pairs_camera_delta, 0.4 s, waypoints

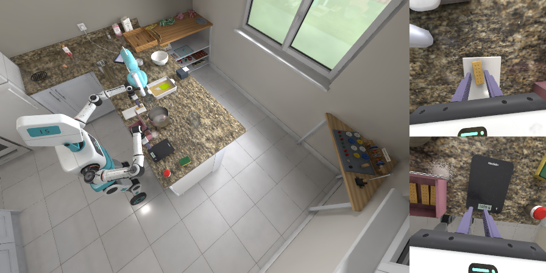R -501 86 1374, 4 52 85, 62 66 -43, 30. L -730 -348 1690, -1 49 87, 63 68 -37, 39. Base. Camera 1378, 1 -48 -88

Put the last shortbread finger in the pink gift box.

R: position x=+0 y=+0 z=+0 | L: position x=-2 y=+18 z=+26 rotation rx=+0.0 ry=-0.5 rz=-0.8 | base forward=+0 left=+0 turn_left=+0.0
